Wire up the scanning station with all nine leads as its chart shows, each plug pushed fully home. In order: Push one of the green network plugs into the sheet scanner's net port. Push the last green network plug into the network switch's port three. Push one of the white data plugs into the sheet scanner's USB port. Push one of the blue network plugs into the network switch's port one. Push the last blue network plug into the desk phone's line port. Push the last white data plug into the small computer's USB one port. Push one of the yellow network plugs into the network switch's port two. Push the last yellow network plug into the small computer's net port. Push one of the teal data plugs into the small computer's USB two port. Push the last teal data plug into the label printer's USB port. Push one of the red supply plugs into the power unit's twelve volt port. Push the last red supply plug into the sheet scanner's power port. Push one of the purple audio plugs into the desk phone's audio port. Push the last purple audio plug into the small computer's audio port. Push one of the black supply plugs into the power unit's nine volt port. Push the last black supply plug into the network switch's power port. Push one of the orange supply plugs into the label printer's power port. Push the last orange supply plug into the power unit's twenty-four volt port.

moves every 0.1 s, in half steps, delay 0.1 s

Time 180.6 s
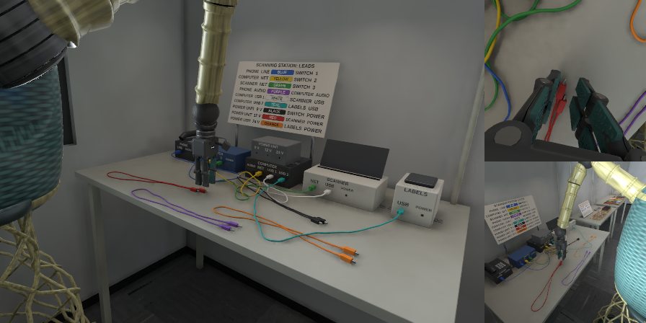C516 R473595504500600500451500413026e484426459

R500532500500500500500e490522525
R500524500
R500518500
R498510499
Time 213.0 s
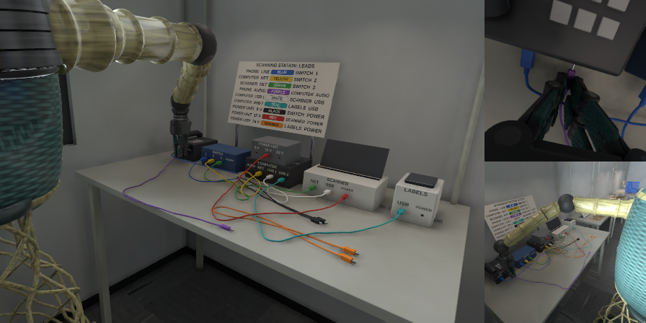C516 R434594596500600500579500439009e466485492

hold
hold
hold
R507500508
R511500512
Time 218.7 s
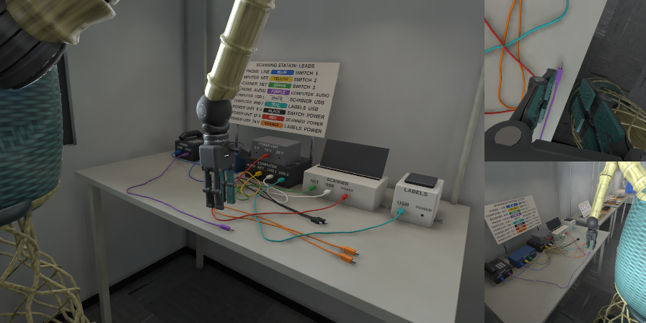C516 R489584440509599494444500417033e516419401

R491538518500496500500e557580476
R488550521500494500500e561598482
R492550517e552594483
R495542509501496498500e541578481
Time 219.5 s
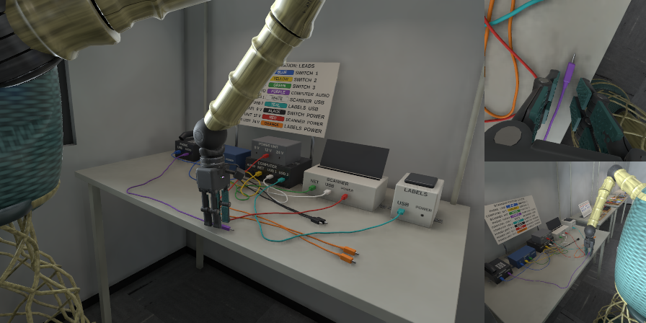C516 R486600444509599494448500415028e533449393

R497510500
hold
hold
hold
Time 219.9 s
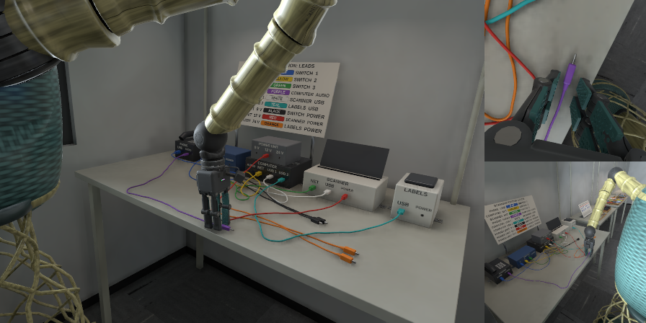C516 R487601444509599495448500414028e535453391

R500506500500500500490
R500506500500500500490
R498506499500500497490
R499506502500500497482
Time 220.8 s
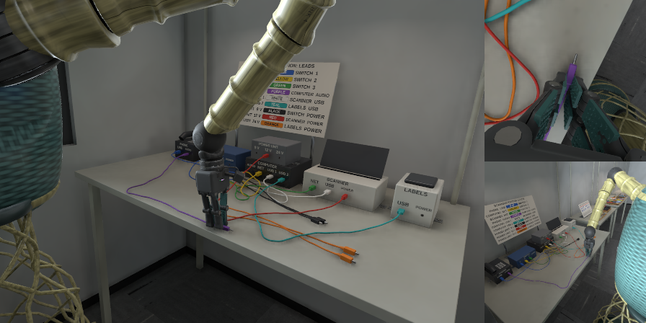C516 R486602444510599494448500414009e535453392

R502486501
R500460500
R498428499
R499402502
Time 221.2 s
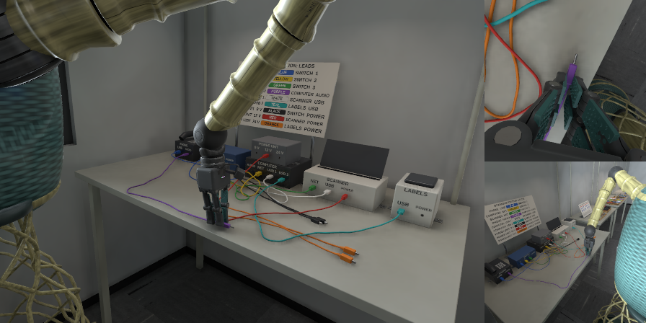C516 R487598444510599495448500414009e534450390

R498386506e468418441
R502396530497486500500e466426468
R505420568497462500500e469442516
R507450603500446500500e474464558
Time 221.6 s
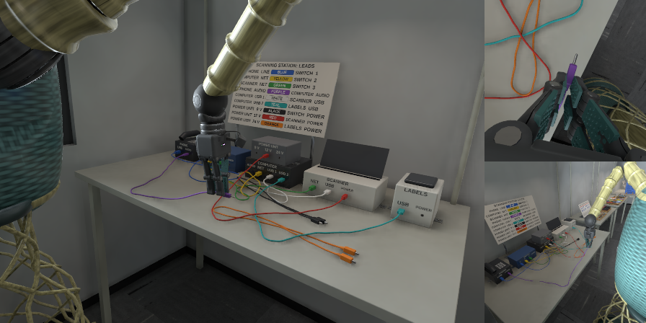C516 R487576446510599495452501412009e528433379

R508478621500438500500e483486579
R510494623500436500500e490504587
R510500623502434501500e494514582
R510500623503434500500e494522575
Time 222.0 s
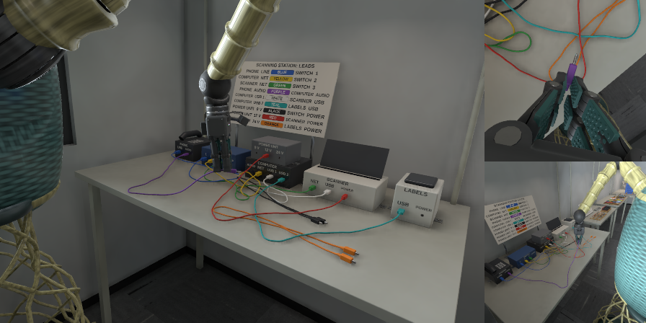C516 R489569470511599498494499400009e524429395

R510500626503434500500e495528570
R510500626503434500500e497532569
R510500623503434500500e496534566
R511504621503438500500e499542563
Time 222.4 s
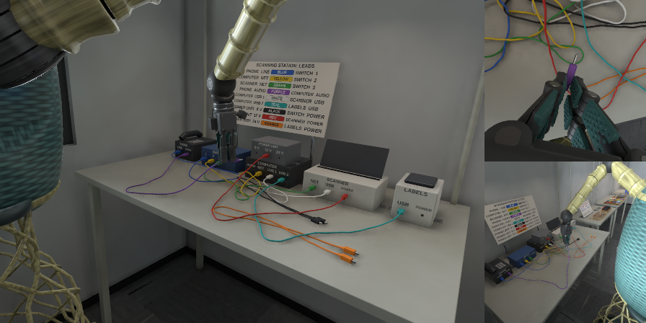C516 R491569497510599504541499409009e522434411

R515510616501442498500e499550563
R522522604501454498500e500554558
R530536588503470500500e500558554
R535548569503484500500e501556547
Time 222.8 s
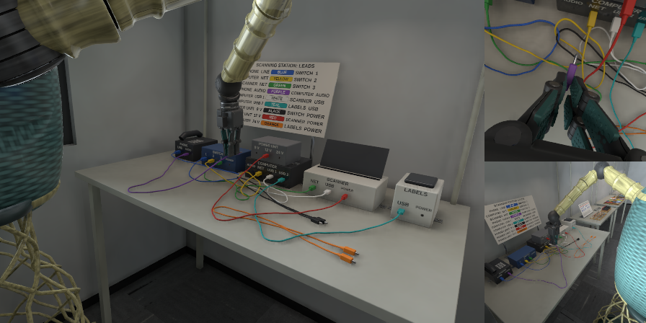C516 R494572521507600507575499434009e522444425

R538554555e500554541
R532556543e498546534
R525554530e499542527
R516550518e499534520
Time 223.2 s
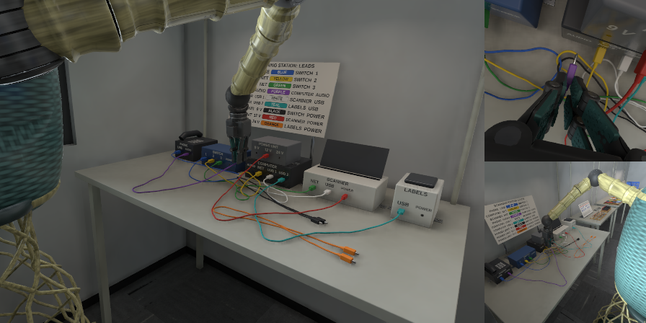C516 R501582534506600508580500439009e522456435

R508546509e499530517
R503540502e500524513
R500530500e501520508
R503516500
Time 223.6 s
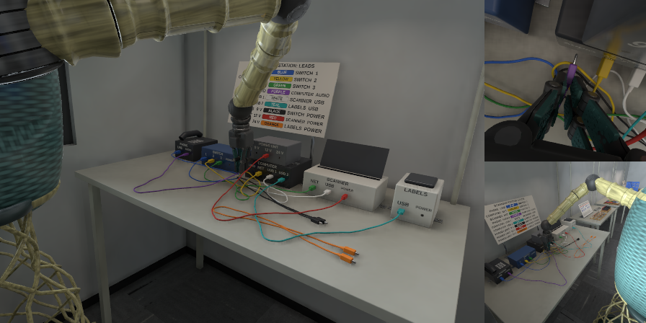C516 R504592537506599508579500439009e521463439

R501506498
hold
hold
hold
hold
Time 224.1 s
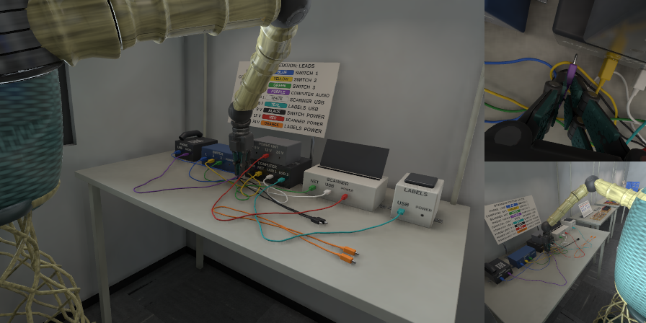C516 R504595537507599508579500439009e521464439

R500500503
R501500506
R502500504
hold
hold
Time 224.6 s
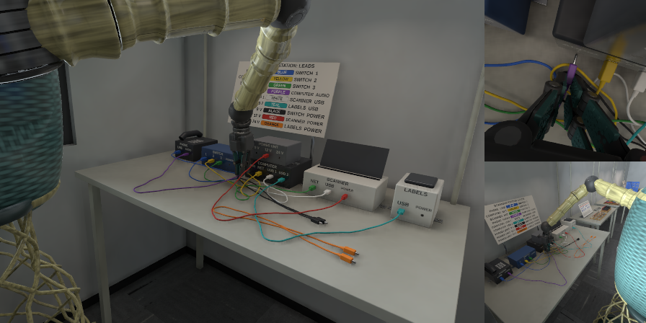C516 R504595538507599508579500439009e521465440

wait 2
R499500502
R503500505501500498500
R507500511
R505500509
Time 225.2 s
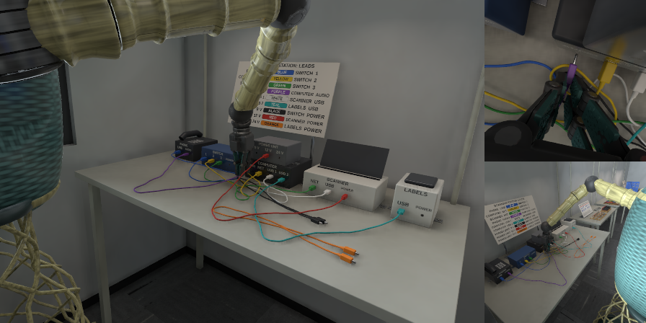C516 R505595538507599509579500439009e521465440

R503500505
hold
hold
R505502507501500498500
R510502513504500498500
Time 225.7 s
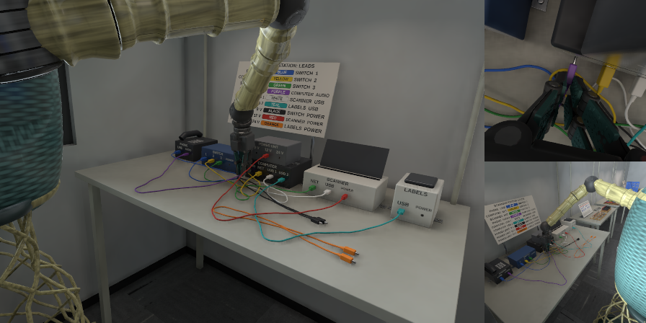C516 R505595539507599509579500439009e521465440

R513502516
R513500516
R513500516
hold
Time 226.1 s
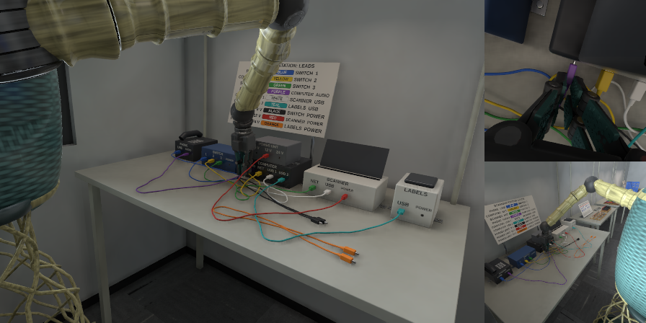C516 R506595540507599509580500439009e521466441

R505502507
R500500500
hold
R500500500
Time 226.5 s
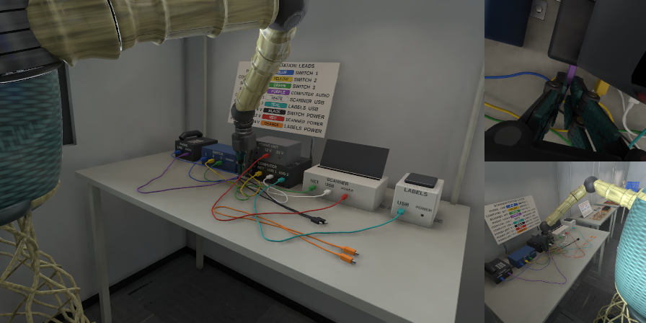C516 R507595541508599510579500439009e520465441

R500500500501500498500
hold
hold
R500500500500500500527
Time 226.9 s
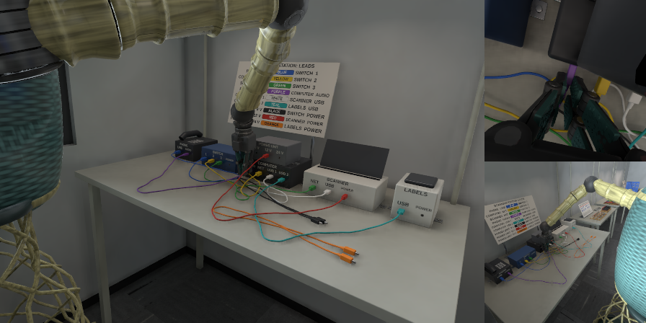C516 R507595541508599511579500439009e520465441

hold
hold
hold
R500496500
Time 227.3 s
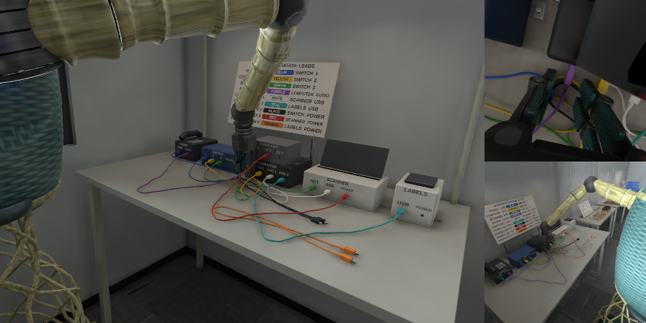C516 R507595541508599511579500439036e520465441

R498488499e502496494
R497474498e503488490
R490450490e503468480
R485426478500502500500e502446468
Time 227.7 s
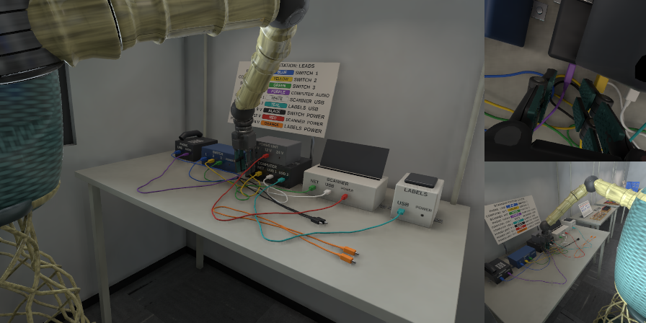C516 R507592541508599511579500439036e521464440

R484410459500506500500e505432453
R492410445500514500500e507430439
R518432425498532503500e512440430
R545460408495548503500e518458422
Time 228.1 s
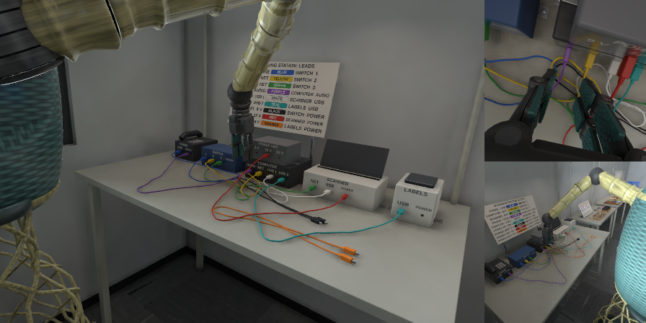C516 R504575533509599511576500435036e522450430

R561482403496558505500e522474421
R569494404496562505500e522482421
R570498402496562505500e521488422
R572500404496562505500e519490421
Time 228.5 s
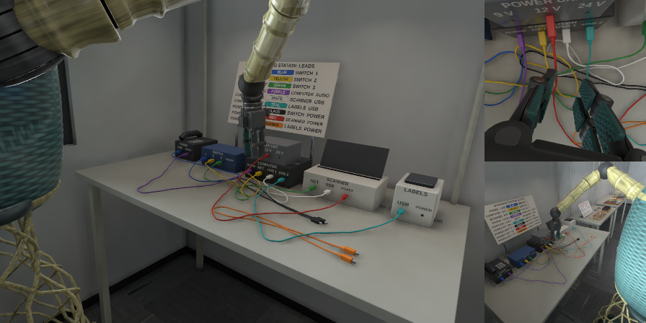C516 R516569513509599506545501411036e526443413

R572500404498562506500e516492418
R572500404498562506500e516496416
R570500405498562506500e514498414
R570500405499562504500e512500415
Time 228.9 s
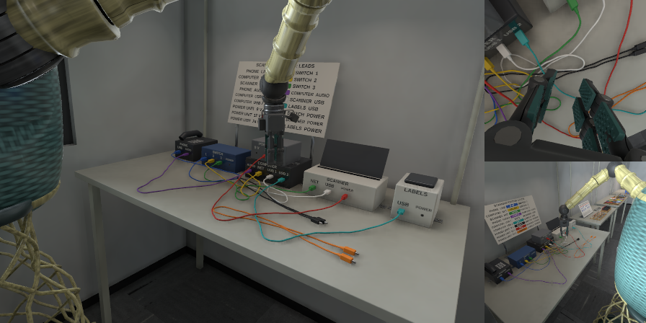C516 R531569492507600501501501400036e530441395

R570500405499562504500e508502412
R569500407502560504500e506504413
R566506407502558504500e505508417
R563512415500556503500e503512426
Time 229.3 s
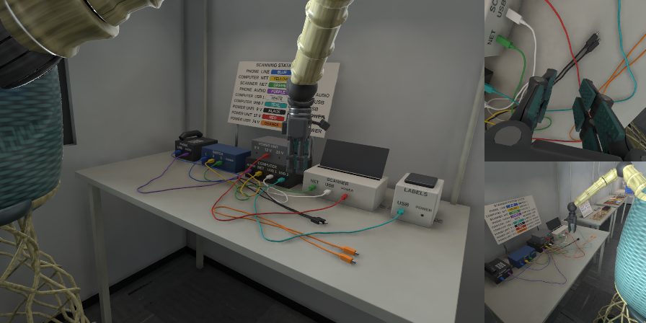C516 R546570472503600500456501410036e532442375

R552530431500546503500e505520448
R537546450500532503500e508524473
R520554472500518500500e510524497
R507550491e509522515
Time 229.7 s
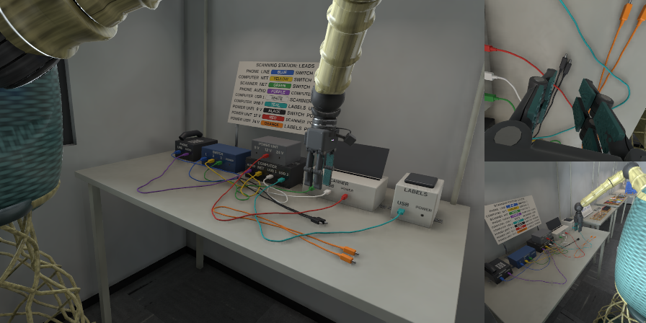C516 R557576456500600500428500430036e533446363

R500534500
R497520500
hold
R499502502
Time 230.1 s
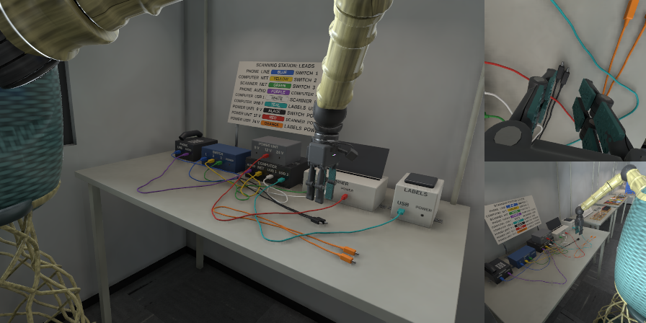C516 R558584455500600500426500432036e535450365

hold
hold
hold
hold
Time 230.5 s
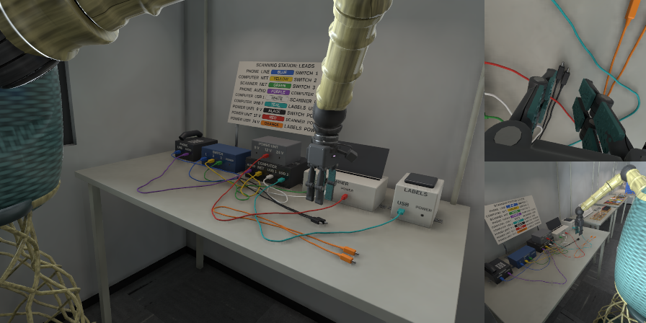C516 R558584455500600500426500432036e535450366

R497498500
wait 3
R505506497500502500483
R513514490
R524526483
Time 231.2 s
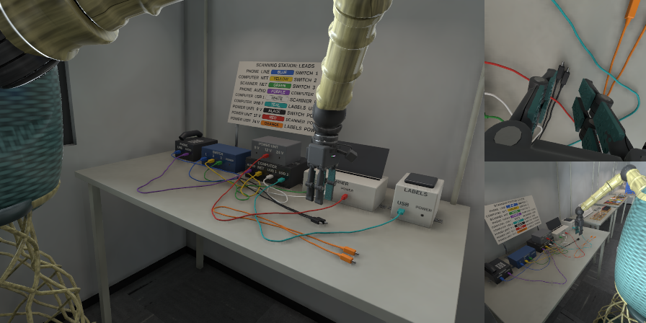C516 R558585455500600500426500433030e535450366

R533536478e509530492
R535540479e511534493
R529540480
R517534488
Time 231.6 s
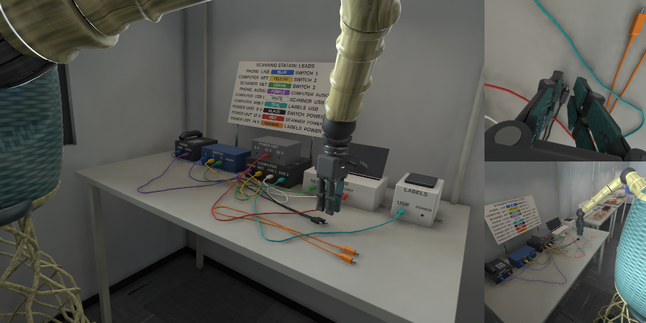C516 R564592451500600500426500433019e537455365

R507530495
R503526500
R500528500
R497522500e505516507
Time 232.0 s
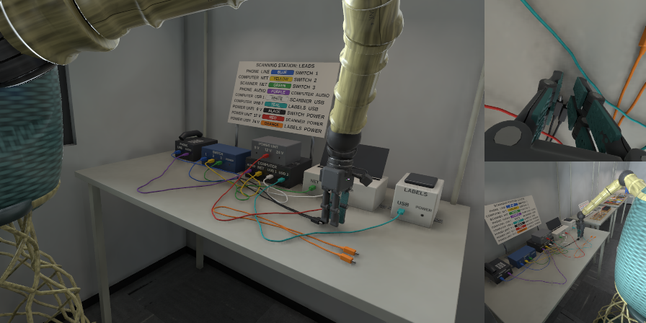C516 R567599449500600500426500433019e538459367

R497514500
R497508500
hold
hold
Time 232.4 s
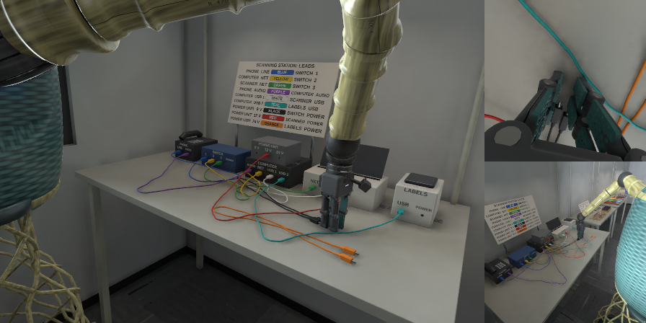C516 R567602449500600500426500433019e539461368

hold
R500504500500500500481
hold
hold
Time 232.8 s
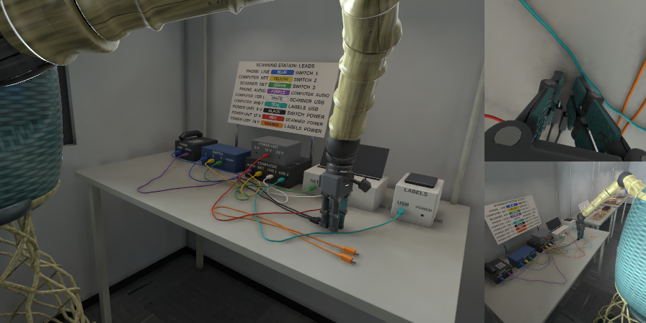C516 R567603449500600500426500433010e539461368

hold
hold
hold
R503498502500496500500
R512496504500492500500
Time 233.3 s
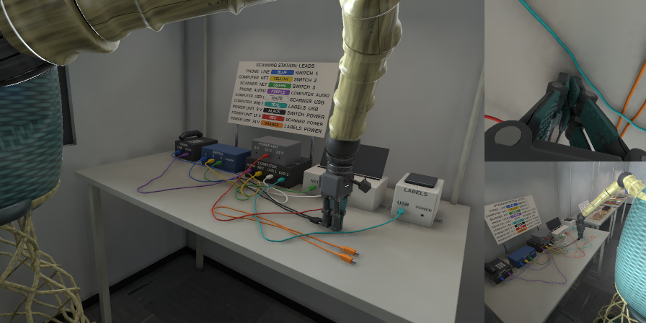C516 R567603449500600500426500433004e539461368

R522492507500486500500
R531488512500478500500
R536490513500474500500
R537494511501474498500
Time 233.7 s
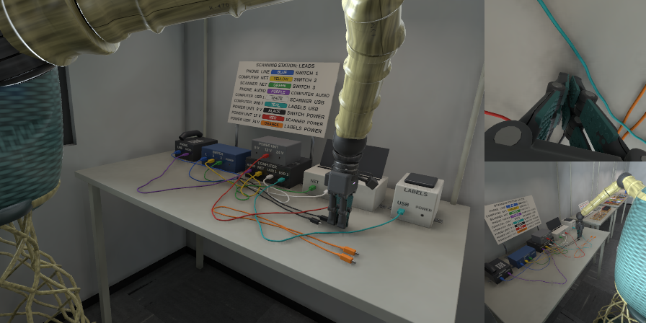C516 R572601451500600500436500424004e539463368

R535500510501476498500e505520504
R531504509501478498500e505522507
R525504507498482499500e504518508
R518502507498488499500e502510507
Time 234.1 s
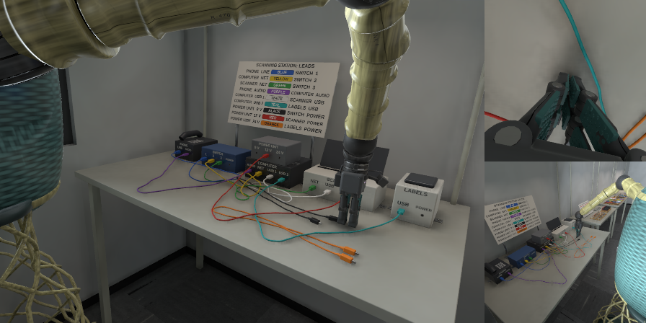C516 R580602453500600500450500413004e540467369

R509500505501494498500
R503500502501498498500
hold
hold
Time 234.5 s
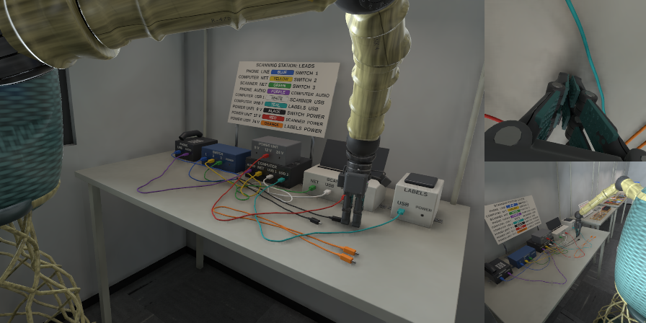C516 R582602454500600500453500411004e540468370

hold
R498498499500500500530
hold
hold
hold
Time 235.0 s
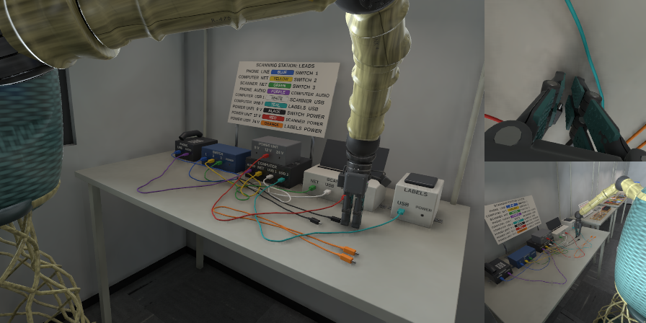C516 R582602453500600500453500412024e540468370

hold
R499490502
R499478502
R485462503
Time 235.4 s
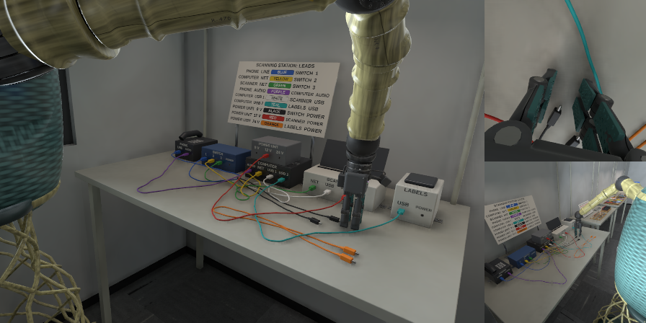C516 R582602454500600500453500411036e540468370

R465448508
R454444512e491466483
R452454513
R461472510
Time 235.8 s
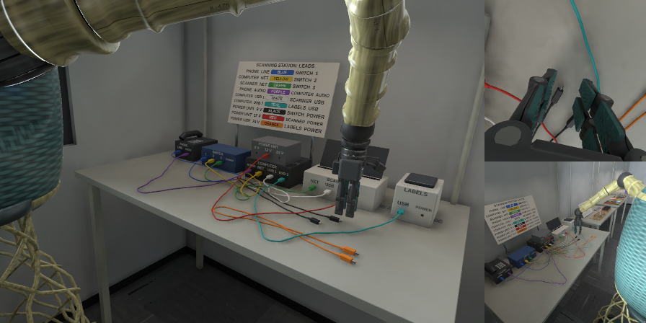C516 R576592455501600500454501411036e539461367

R475482509
R486490504
hold
hold
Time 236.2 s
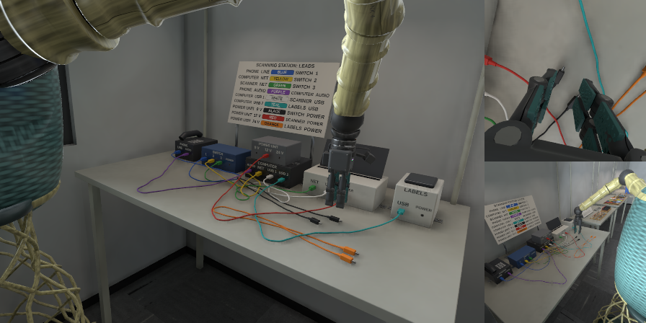C516 R570587457501600500453501411036e537457366

hold
R497508508500506500490
R494516513500514500500
R490530523500522500500
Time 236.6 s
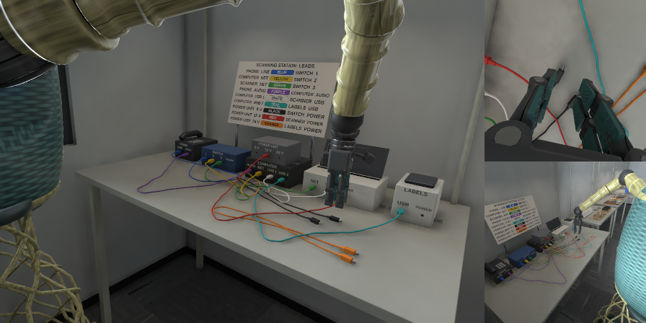C516 R570588457500600500452500412033e537457367

R488538528500528500500e505514542
R491538521500522500500
R496534512500512500500
R498530503
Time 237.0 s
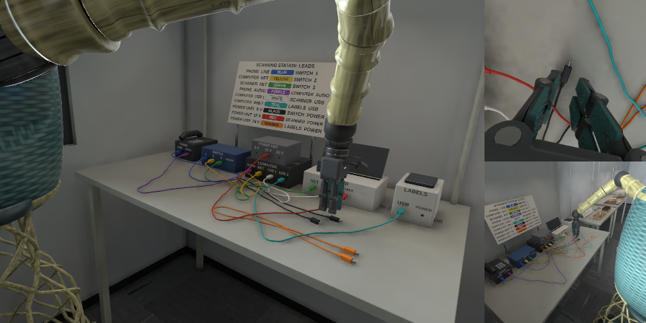C516 R568595462500600500438500422026e538460375

R499528502
R499522502
R498518499
R500508500
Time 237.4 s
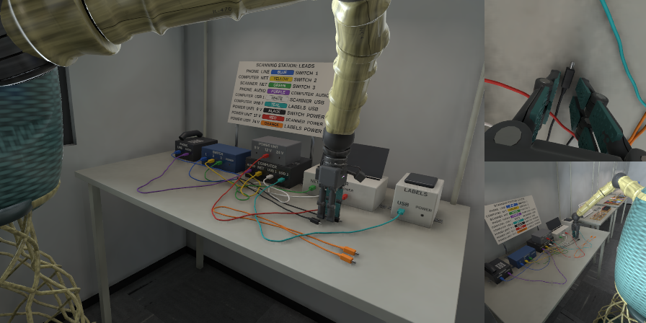C516 R568602462500600500436500423026e539463379

hold
hold
R500504500500500500474
hold
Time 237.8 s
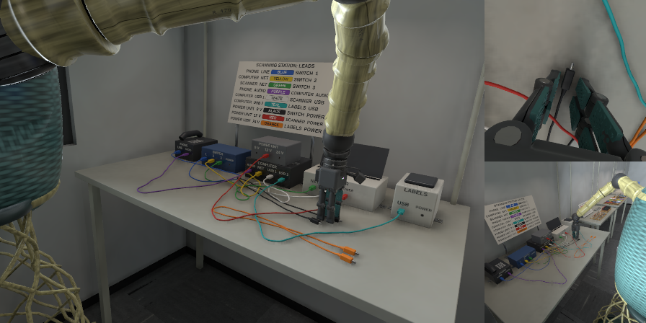C516 R568602462500600500436500423026e539463379

hold
R499502502
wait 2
R499498502
R499490502e500500487
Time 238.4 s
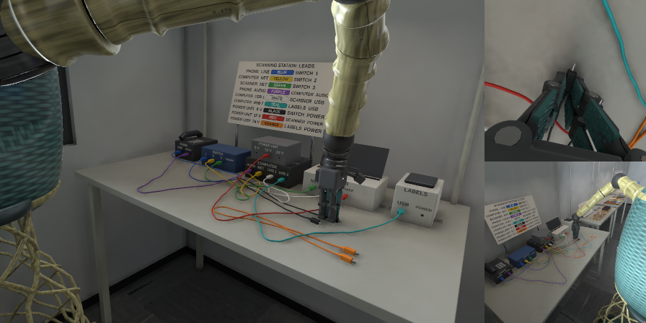C516 R568603462500600499436500423011e539463380

R500476500
R498466499
R497466500
R499478502
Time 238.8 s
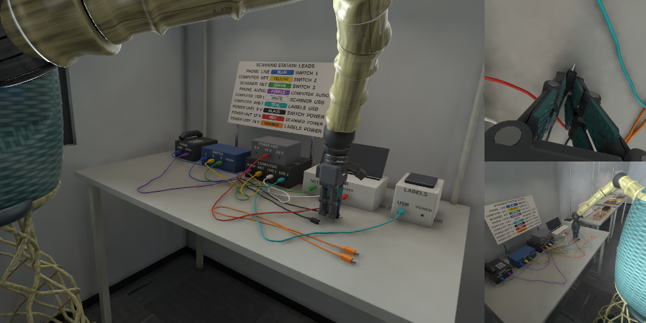C516 R568598462500600500436500423011e539461377

R500488500500500500500
hold
hold
R499498502
